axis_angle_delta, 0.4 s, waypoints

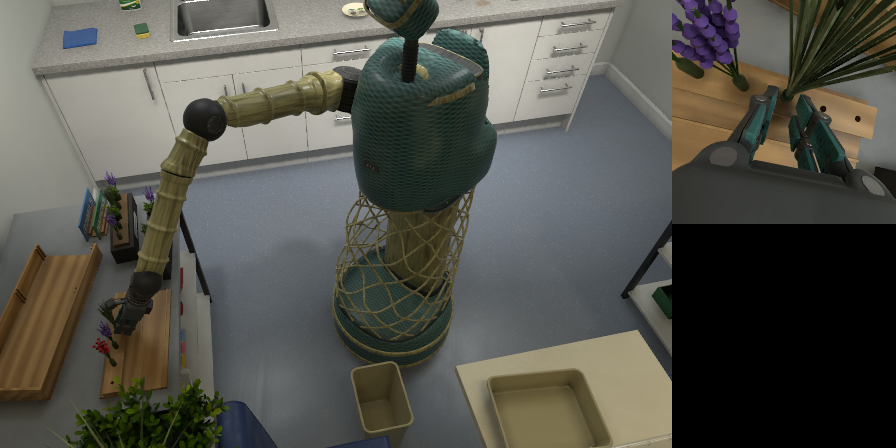R 1006 -286 56, 43 -31 -85, -59 -81 -1, 26. Base. Camera 1157 790 1463, -47 -47 -74, -69 72 -2

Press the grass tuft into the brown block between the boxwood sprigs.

position: 0.0 0.1 0.0; rotation: -0.60 0.76 0.23 0.1; gripper: 1.0
base: 0.0 0.0 0.0
